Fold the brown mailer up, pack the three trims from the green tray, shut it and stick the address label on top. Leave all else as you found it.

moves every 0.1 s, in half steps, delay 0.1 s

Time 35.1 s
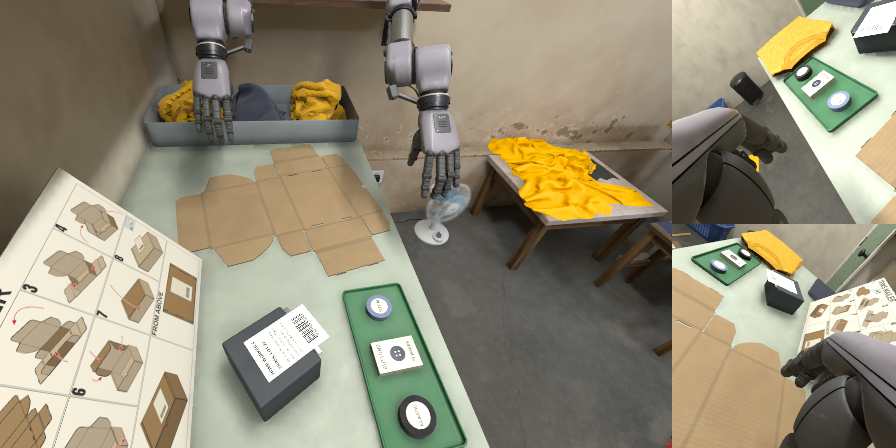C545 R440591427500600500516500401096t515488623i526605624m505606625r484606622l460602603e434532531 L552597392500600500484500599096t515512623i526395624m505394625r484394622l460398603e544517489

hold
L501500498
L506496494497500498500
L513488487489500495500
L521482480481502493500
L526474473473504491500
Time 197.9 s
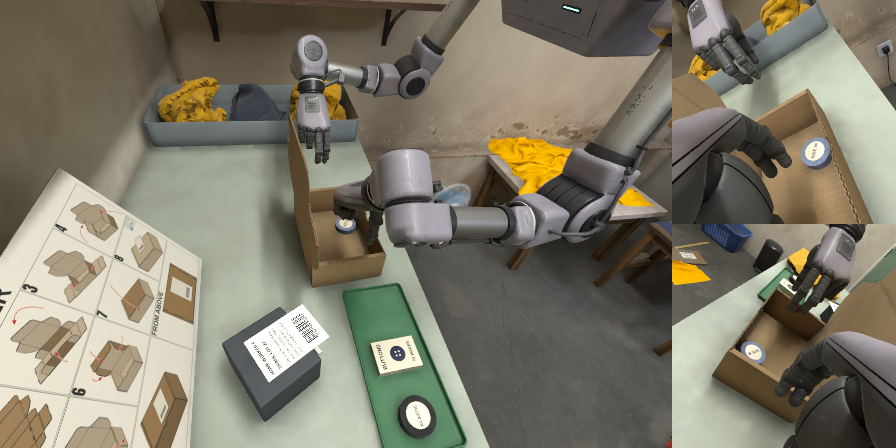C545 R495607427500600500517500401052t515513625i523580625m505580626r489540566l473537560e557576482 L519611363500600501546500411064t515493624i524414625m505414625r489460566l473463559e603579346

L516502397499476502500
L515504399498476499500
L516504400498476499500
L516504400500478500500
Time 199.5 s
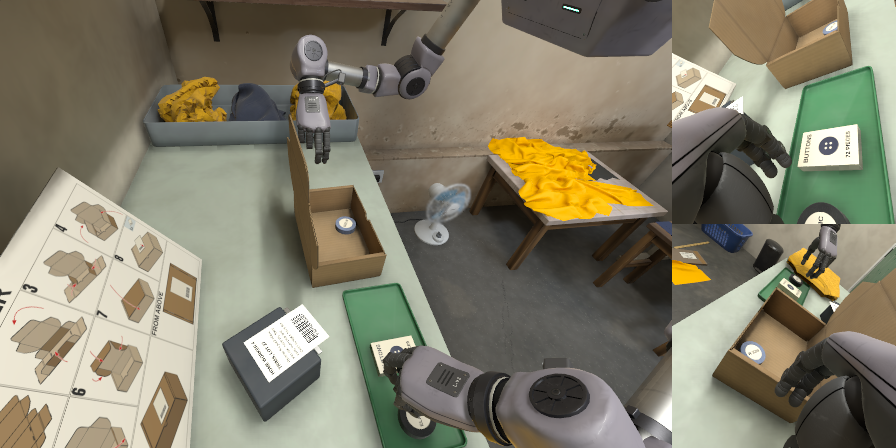C545 R495607427500600500517500401052t515513625i523580625m505580626r489540566l473537560e557576482 L537620287500600501572501431064t515493624i524414625m505414625r489460566l473463559e619557305

hold
L500500500
hold
L500504500t500498500i500502500m500502500
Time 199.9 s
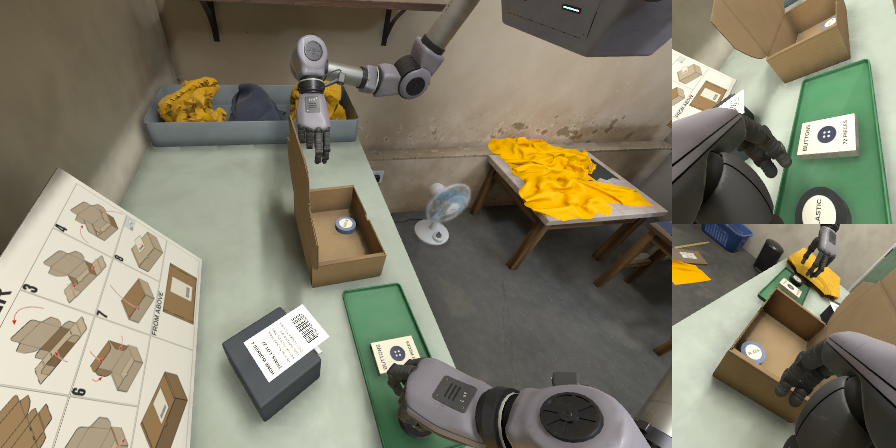C545 R495607427500600500517500401052t515513625i523580625m505580626r489540566l473537560e557576482 L538620285500600500572500431064t515493624i524414625m505414625r489460566l473463559e619556304

L502520501t500495500i500505500m500505500
L505536503m500505500
L507550504t500495500i500505500m500505500
L505556503t500496500i500505500m500505500
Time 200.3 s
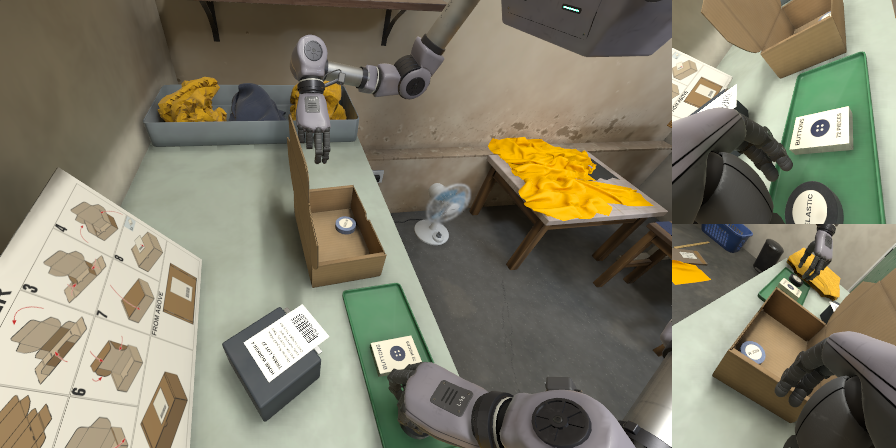C545 R495607427500600500517500401052t515513625i523580625m505580626r489540566l473537560e557576482 L539626285500600500572500431056t515489624i524418625m505418625r489460566l473463559e618557306

L502550501t500496500i500505500m500505500
L500536500t500496500i500505500m500505500
L500522500t500497500i500501500m500501500
Lt500490499i500503500m500504499r500500498l500499499
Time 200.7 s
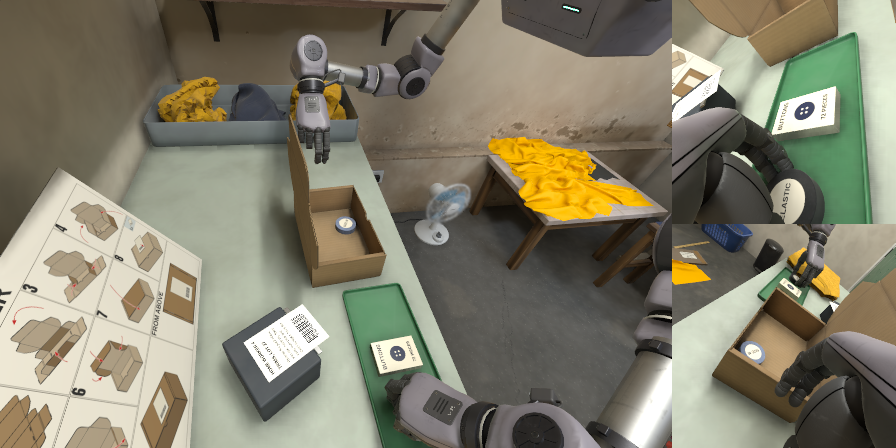C545 R495607427500600500517500401052t515513625i523580625m505580626r489540566l473537560e557576482 L539635285500600500572500431052t515489625i523422625m505421626r489460566l473463559e614560309

Lt500487499i500503500m500504499r500500497l500500498
Lt500486499i500504500m500505499r500500497l500500497
Lt501486499i500505500m500506499r500500497
Lt501485498i500506499m500507498r500500497l500500498
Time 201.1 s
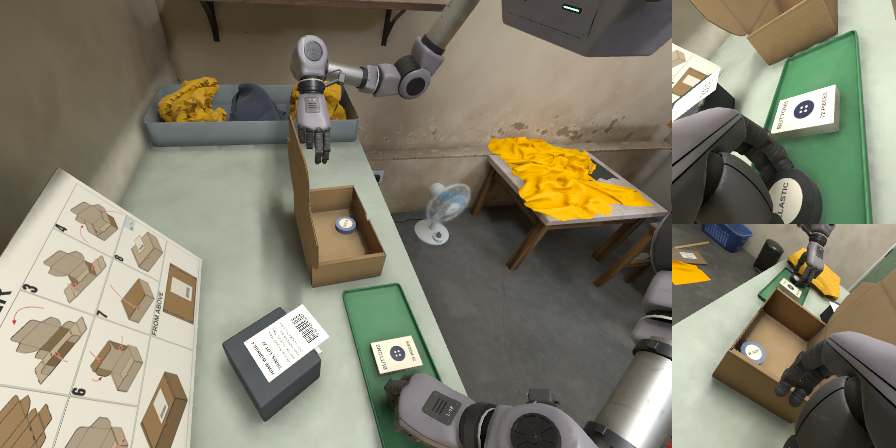C545 R495607427500600500517500401052t515513625i523580625m505580626r489540566l473537560e557576482 L539635285500600500572500431051t515488624i523422626m505421625r489460563l473463556e613560309

Lt501484498m500508499r500500497l500500498
L502502501
L502492501r500499497l500499498
L502476501
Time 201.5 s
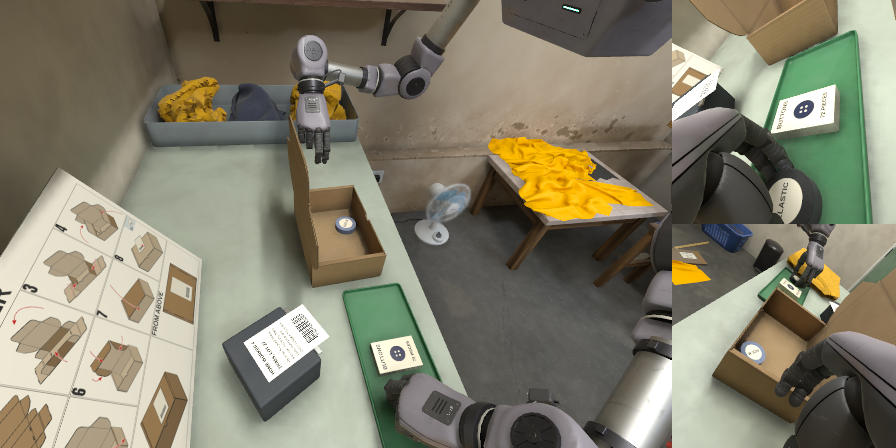C545 R495607427500600500517500401052t515513625i523580625m505580626r489540566l473537560e557576482 L539635285500600500572500431051t515487624i523422625m505421625r489460560l473462554e613560309

L502460501
L501454498i499507499m500508498r500499498l500499498
L501462498
L499472502
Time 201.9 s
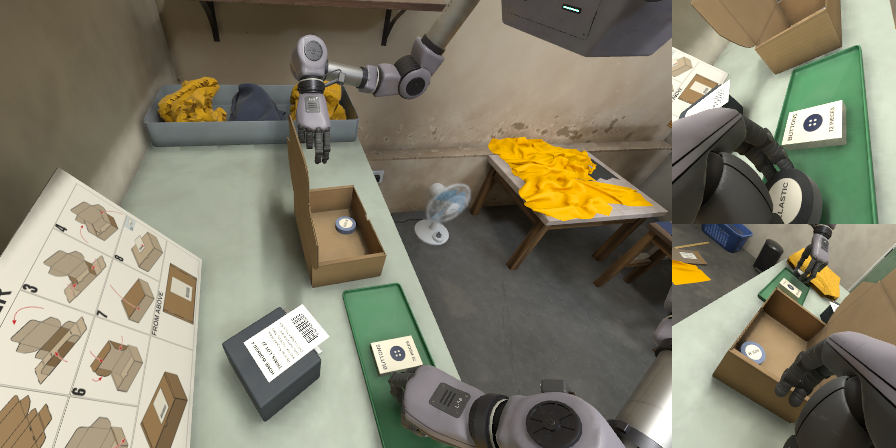C545 R496607427500600500517500401052t515513625i523580625m505580626r489540566l473537560e557576482 L539627285500600500572500431051t515487624i523422625m505421626r488458557l473461552e617559307

L499486502
hold
L500500500
Lt502484498r500499499l500499499
L499498502
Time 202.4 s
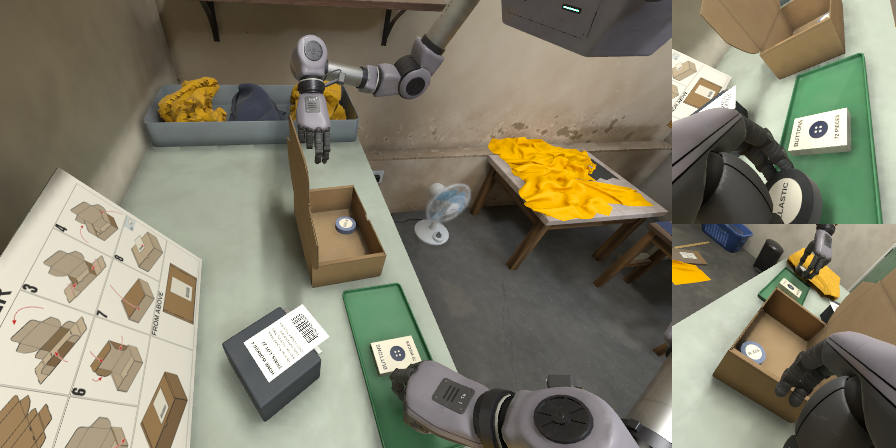C545 R495607427500600500517500401052t515513625i523580625m505580626r489540566l473537560e557576482 L539624285500600500572500431051t515487624i523422625m505421625r488458556l472461551e619557305

L493494519
L487486541
L478478566
L471472583
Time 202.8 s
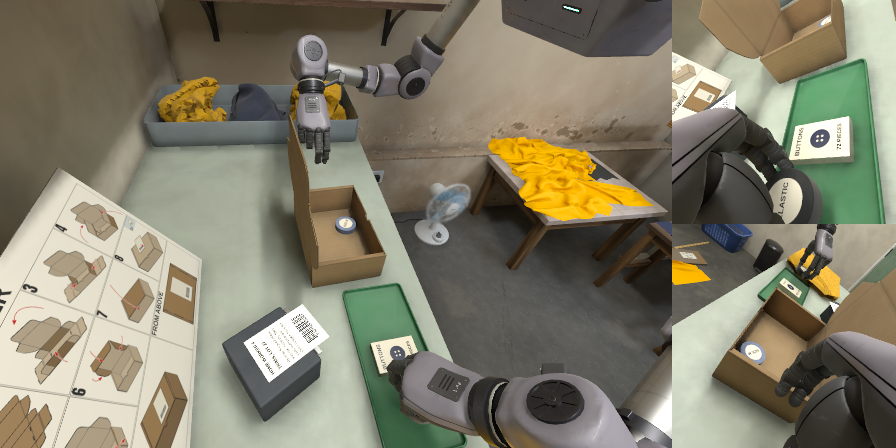C545 R495607427500600500517500401052t515513625i523580625m505580626r489540566l473537560e557576482 L538623289500600500572500431051t515487624i523422625m505421625r488457556l472460550e620558306

L466470590
L466468594
L467466597
L467468597502502501500
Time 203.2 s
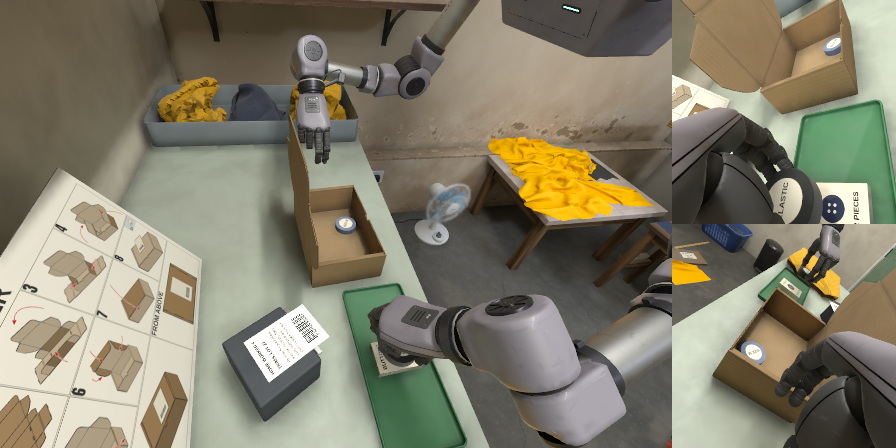C545 R495607427500600500517500401052t515513625i523580625m505580626r489540566l473537560e557576482 L531616308500600499572500431051t516487624i523422625m505421625r488457555l472460550e621562311

L470476599502508501500
L475486602502514501500
L480494605501520498500
L481498603501524498500
